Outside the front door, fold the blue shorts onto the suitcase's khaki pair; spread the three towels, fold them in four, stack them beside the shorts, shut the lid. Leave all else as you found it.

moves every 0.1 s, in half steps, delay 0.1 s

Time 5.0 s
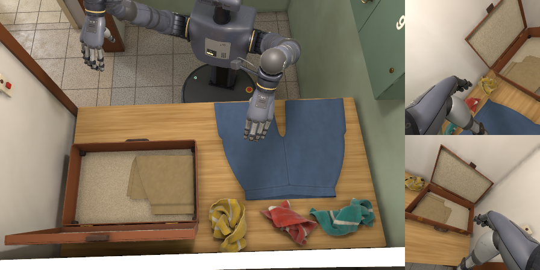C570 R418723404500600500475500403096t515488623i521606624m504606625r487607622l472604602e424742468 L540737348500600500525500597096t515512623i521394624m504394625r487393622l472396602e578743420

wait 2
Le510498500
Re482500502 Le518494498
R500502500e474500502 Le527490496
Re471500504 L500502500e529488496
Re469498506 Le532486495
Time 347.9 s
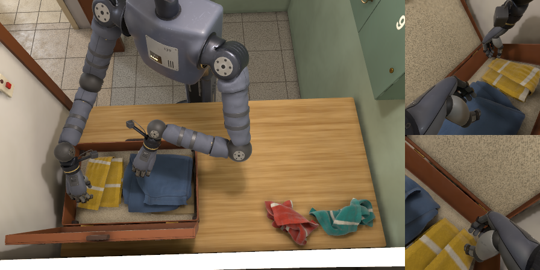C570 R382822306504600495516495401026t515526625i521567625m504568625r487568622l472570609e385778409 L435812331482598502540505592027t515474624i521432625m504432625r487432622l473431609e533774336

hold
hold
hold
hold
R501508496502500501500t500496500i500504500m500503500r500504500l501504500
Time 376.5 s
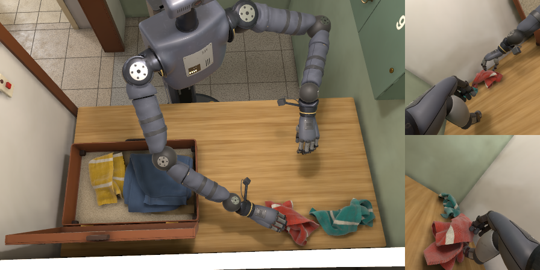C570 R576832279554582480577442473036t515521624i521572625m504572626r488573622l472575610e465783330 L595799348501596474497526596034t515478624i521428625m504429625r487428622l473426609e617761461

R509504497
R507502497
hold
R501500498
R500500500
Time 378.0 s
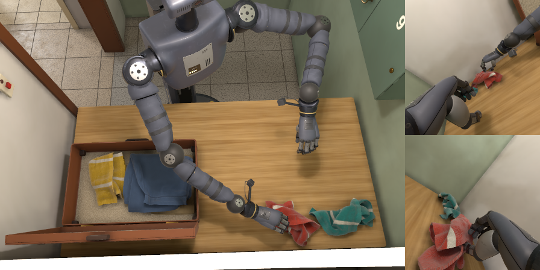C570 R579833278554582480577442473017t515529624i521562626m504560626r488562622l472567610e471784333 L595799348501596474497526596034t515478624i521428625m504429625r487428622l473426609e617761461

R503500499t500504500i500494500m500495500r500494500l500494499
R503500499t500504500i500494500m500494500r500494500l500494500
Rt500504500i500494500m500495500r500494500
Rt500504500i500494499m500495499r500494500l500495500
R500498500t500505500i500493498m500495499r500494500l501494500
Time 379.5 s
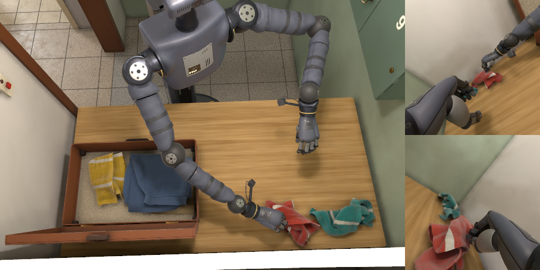C570 R580833277554582480577442473000t514547623i521550625m504548626r488547622l472549610e472784333 L595799348501596474497526596034t515478624i521428625m504429625r487428622l473426609e617761461

R499488502
R496484502
R497482505
R497482505
R497476508502500501500
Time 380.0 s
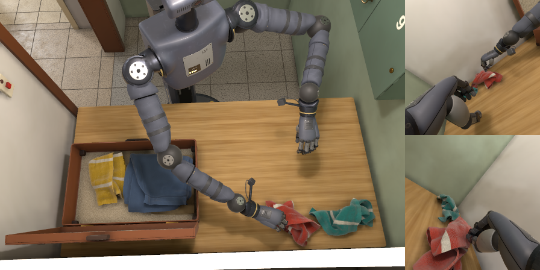C570 R580829278554582480577442473000t513548622i521550625m504548626r488547622l472549609e469781330 L595799348501596474497526596034t515478624i521428625m504429625r487428622l473426609e617761461

R498472511502500504500
R495472511501500506500
R492472512501500506500
R493472514502498504500t502498501i499498499m500502499r500504500l500504500
R494470513504498505500t501496501i500499500m500502500
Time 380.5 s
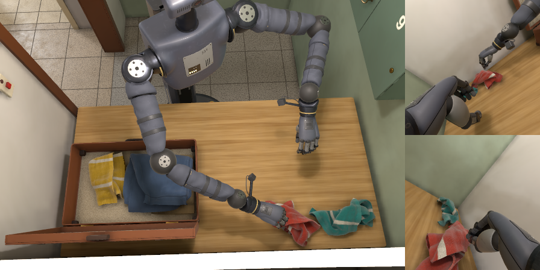C570 R578822281551584481579445472000t513548622i521550625m504548626r488547622l472549609e465769323 L595799348501596474497526596034t515478624i521428625m504429625r487428622l473426609e617761461

R494470513503500507500t501498500
R494468513t501505497i500495498m500499499
R494476513502500504500t500502499i500497499m500500499
R496482509502500504500t500501499i500498499
R498488503
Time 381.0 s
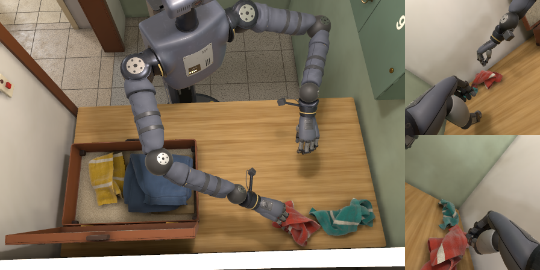C570 R576815284548586483581449471000t514544623i522552626m504550625r488551622l472553609e463754318 L595799348501596474497526596034t515478624i521428625m504429625r487428622l473426609e617761461

hold
Rm500500501
hold
Ri500498500
R496504507502498501500t500498500i500501500m500502500r500502500l500502500e501496498
R488510511501496503500t500491501i501507501m499509501r500508500l500506500e492494497
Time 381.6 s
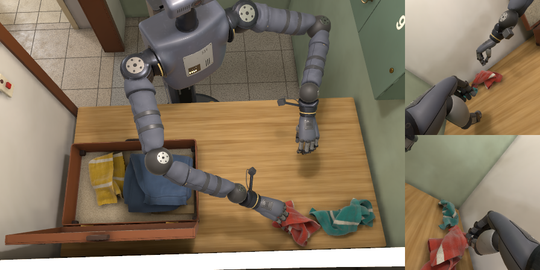C570 R576814285547586483581450471000t514544622i523552626m504550626r488551622l472553610e464751318 L595799348501596474497526596034t515478624i521428625m504429625r487428622l473426609e617761461

R479514517499494504500t500486501i501514501m500513501r500511500l500509500
R472520524501492506500t500487501i500512500m500511500r500510500l499510500
R468524526503490507500t500493500i499507499l500507500
R468524526503490507500t500498500l500505500
R469522525501490506500i499500500l501502500
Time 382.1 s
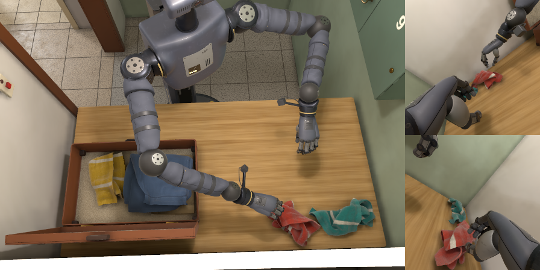C570 R569819291544589487586454476019t514530623i522564626m503563626r488563622l472564609e459750316 L595799348501596474497526596034t515478624i521428625m504429625r487428622l473426609e617761461

R469524528501490506500t501500501
R473526525503490507500t501501501i499499500m501500500
R479526520503492507500
R489526512
R497528508500498500500
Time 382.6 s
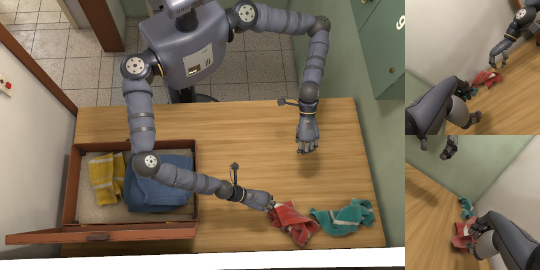C570 R562826297540591492590459483018t515530624i521564626m504563626r488563622l473566609e453752316 L595799348501596474497526596034t515478624i521428625m504429625r487428622l473426609e617761461

R503528502500498500500
R507530497
R511528498
R511526498
R508522498
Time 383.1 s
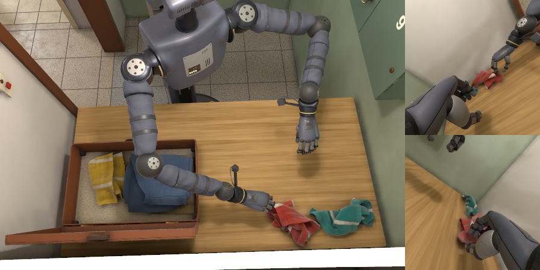C570 R564834297540591493590459484018t515531624i521564626m504563626r488563622l473566609e454761317 L595799348501596474497526596034t515478624i521428625m504429625r487428622l473426609e617761461

R506520499
R506518499
R507514497
R506514499
R506514499
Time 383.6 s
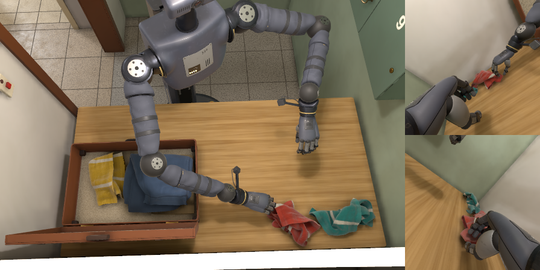C570 R566839297540591493590459483018t515531624i521564626m504563626r488563622l473566609e457767320 L595799348501596474497526596034t515478624i521428625m504429625r487428622l473426609e617761461

R506514499
R506512499
R506512499
R504510501
hold
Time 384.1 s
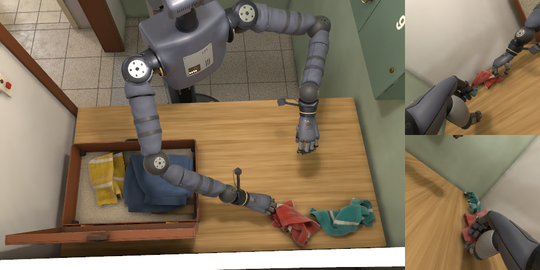C570 R567842296540591493590459483018t515531624i521564626m504563626r488563622l473566609e458771322 L595799348501596474497526596034t515478624i521428625m504429625r487428622l473426609e617761461

hold
hold
R502502501499500504500t500497500i500502500m500503500r500503500l500503500
R504502501500500510500t500495500i500504500m500505500r500506500l500505500
R507502500500500517500
R507504497500500522500
